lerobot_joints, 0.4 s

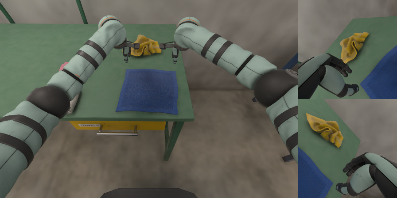R joints 79 32 -56 63 68 -82 75, 694 -118 920, 0 0 -100, 100 -7 0, 28, tips 13 19 104, 18 60 105, 4 59 105. L joints 72 19 -28 57 52 -87 54, 703 100 919, 0 0 -100, -100 7 0, 29, tips 13 -19 104, 18 -60 105, 4 -60 105. Torso joints 226. Base. Head 0 45. Camera 151 1 1341, 60 0 -80, 0 -100 0
{"right_j1.pos": 79.2, "right_j2.pos": 32.1, "right_j3.pos": -56.2, "right_j4.pos": 63.2, "right_j5.pos": 67.6, "right_j6.pos": -82.2, "right_j7.pos": 75.2, "right_grip.pos": 34, "right_thumb_x.pos": 12.7, "right_thumb_y.pos": 19.2, "right_thumb_z.pos": 104.4, "right_index_x.pos": 18.0, "right_index_y.pos": 59.6, "right_index_z.pos": 105.4, "right_middle_x.pos": 3.9, "right_middle_y.pos": 59.5, "right_middle_z.pos": 105.4, "left_j1.pos": 71.9, "left_j2.pos": 18.9, "left_j3.pos": -28.4, "left_j4.pos": 56.8, "left_j5.pos": 52.2, "left_j6.pos": -87.1, "left_j7.pos": 54.0, "left_grip.pos": 35, "left_thumb_x.pos": 12.5, "left_thumb_y.pos": -18.8, "left_thumb_z.pos": 104.4, "left_index_x.pos": 17.9, "left_index_y.pos": -59.8, "left_index_z.pos": 105.3, "left_middle_x.pos": 3.5, "left_middle_y.pos": -60.1, "left_middle_z.pos": 105.2, "t1.pos": 226.3, "forward.pos": 0.0, "left.pos": 0.0, "turn_left.pos": 0.0, "pan.pos": 0.0, "tilt.pos": 44.9}

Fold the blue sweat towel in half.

{"right_j1.pos": 78.7, "right_j2.pos": 31.5, "right_j3.pos": -56.4, "right_j4.pos": 62.2, "right_j5.pos": 66.9, "right_j6.pos": -81.0, "right_j7.pos": 74.5, "right_grip.pos": 34, "right_thumb_x.pos": 12.8, "right_thumb_y.pos": 19.2, "right_thumb_z.pos": 104.3, "right_index_x.pos": 17.9, "right_index_y.pos": 59.4, "right_index_z.pos": 105.9, "right_middle_x.pos": 3.9, "right_middle_y.pos": 59.4, "right_middle_z.pos": 104.9, "left_j1.pos": 71.5, "left_j2.pos": 18.7, "left_j3.pos": -28.7, "left_j4.pos": 56.1, "left_j5.pos": 51.6, "left_j6.pos": -85.9, "left_j7.pos": 53.5, "left_grip.pos": 35, "left_thumb_x.pos": 12.6, "left_thumb_y.pos": -18.5, "left_thumb_z.pos": 104.4, "left_index_x.pos": 17.9, "left_index_y.pos": -59.9, "left_index_z.pos": 105.3, "left_middle_x.pos": 3.5, "left_middle_y.pos": -60.3, "left_middle_z.pos": 105.2, "t1.pos": 226.3, "forward.pos": -0.1, "left.pos": -0.2, "turn_left.pos": 0.0, "pan.pos": 0.0, "tilt.pos": 45.1}
